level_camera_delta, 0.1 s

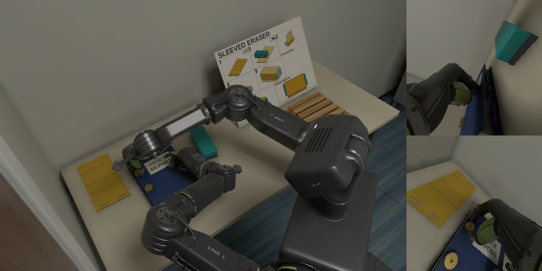R -288 896 722, 1 100 0, -68 1 73, 24, tips 15 27 125, 25 65 125, 6 66 125, -10 43 56, -22 41 51. L -152 908 740, -69 70 19, 31 52 -80, 0, tips 12 -46 122, 21 -51 126, 4 -51 126, -12 -47 122, -28 -85 109. Base. Camera 1748, -5 72 69, 100 7 0

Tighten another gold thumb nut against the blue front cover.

R501490498500499500514t501493499i499507500m500506500r500499504l500498505 L500510498498500499501t503499500i500507497m501504498r500500500 B500500500
